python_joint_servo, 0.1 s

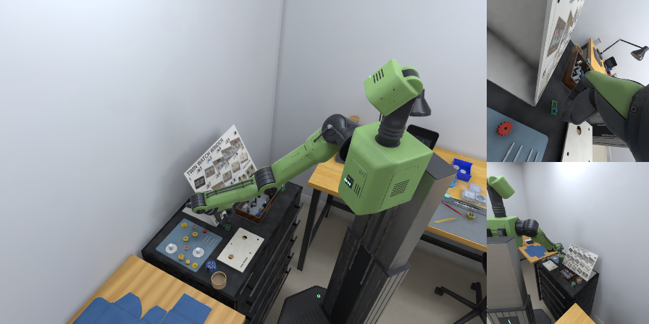R joints 33 19 41 -114 126, 407 -372 931, -18 27 -94, -86 -52 2, 7, tips 15 31 125, 15 63 125, 7 44 74, -10 41 66. Torso joints 927. Base. Camera 752 560 2147, -31 -69 -66, -92 40 2
arm.servo_j([0.574, 0.337, 0.709, -1.995, 2.197])
arm.gripper.move(0.007)
arm.move_thumb(0.015, 0.031, 0.125)
arm.move_index(0.015, 0.063, 0.125)
arm.move_middle(0.007, 0.044, 0.074)
arm.move_ring(-0.010, 0.041, 0.066)
torso.move(0.927)
base.move(0.000, 0.000, 0.000)

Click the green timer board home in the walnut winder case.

arm.servo_j([0.552, 0.334, 0.749, -1.995, 2.237])
arm.move_middle(0.007, 0.044, 0.075)
